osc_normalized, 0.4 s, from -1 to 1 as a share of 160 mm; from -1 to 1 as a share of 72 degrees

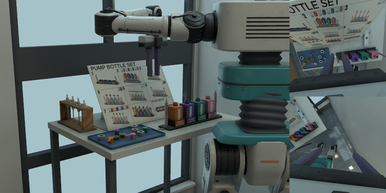R 315 -199 421, 0 0 -100, 0 -100 0, 128. L 323 373 229, 0 -1 -100, 63 -78 1, 30. Base. Camera -1287 416 465, 98 0 -21, 0 -100 0

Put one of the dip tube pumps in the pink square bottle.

[0.000, 0.000, 0.000, 0.000, 0.000, 0.000, -1.00, -0.207, 0.618, 0.038, 0.000, 0.000, 0.000, 0.53, 0.000, 0.000, 0.000]
